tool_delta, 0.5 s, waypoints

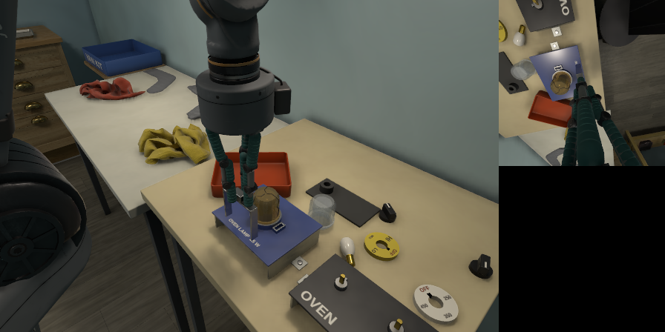R -19 324 382, 1 100 2, -35 2 -94, 18. Camera 474, -1 58 82, 100 2 0

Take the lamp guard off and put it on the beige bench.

R479537551498499500491
